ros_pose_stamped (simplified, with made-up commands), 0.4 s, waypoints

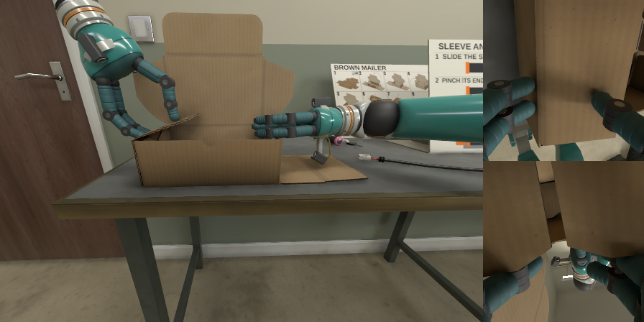R 525 -68 888, 3 100 -6, -99 4 13, 38, tips 0 -27 145, 12 29 146, -12 28 147. L 509 124 900, 0 -46 -89, -3 -89 46, 49, tips 0 33 146, 12 -33 147, -12 -33 147. Base. Head -4 20. Camera 186 -6 940, 94 -6 -34, -7 -100 0
right_pose: {position: {x: 0.5246, y: -0.0682, z: 0.8878}, orientation: {x: -0.471, y: 0.555, z: 0.507, w: 0.462}}
right_gripper: {position: 0.0383}
right_thumb: {thumb_x: 0.0000, thumb_y: -0.0270, thumb_z: 0.1447}
right_index: {index_x: 0.0115, index_y: 0.0288, index_z: 0.1463}
right_middle: {middle_x: -0.0115, middle_y: 0.0280, middle_z: 0.1466}
left_pose: {position: {x: 0.5088, y: 0.1235, z: 0.8999}, orientation: {x: 0.972, y: -0.013, z: 0.004, w: 0.235}}
left_gripper: {position: 0.0495}
left_thumb: {thumb_x: 0.0000, thumb_y: 0.0334, thumb_z: 0.1457}
left_index: {index_x: 0.0115, index_y: -0.0331, index_z: 0.1468}
left_middle: {middle_x: -0.0115, middle_y: -0.0332, middle_z: 0.1467}
base: {forward: 0.0000, left: 0.0000, turn_left: 0.000}
head: {pan: -0.068, tilt: 0.350}

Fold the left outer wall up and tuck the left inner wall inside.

right_pose: {position: {x: 0.5261, y: -0.0686, z: 0.8828}, orientation: {x: -0.468, y: 0.557, z: 0.510, w: 0.459}}
right_gripper: {position: 0.0401}
right_thumb: {thumb_x: 0.0000, thumb_y: -0.0294, thumb_z: 0.1450}
right_index: {index_x: 0.0115, index_y: 0.0281, index_z: 0.1463}
right_middle: {middle_x: -0.0115, middle_y: 0.0282, middle_z: 0.1466}
left_pose: {position: {x: 0.5048, y: 0.1222, z: 0.8893}, orientation: {x: 0.966, y: -0.011, z: -0.001, w: 0.258}}
left_gripper: {position: 0.0520}
left_thumb: {thumb_x: 0.0000, thumb_y: 0.0353, thumb_z: 0.1449}
left_index: {index_x: 0.0115, index_y: -0.0344, index_z: 0.1468}
left_middle: {middle_x: -0.0115, middle_y: -0.0346, middle_z: 0.1467}
base: {forward: 0.0000, left: -0.0001, turn_left: 0.000}
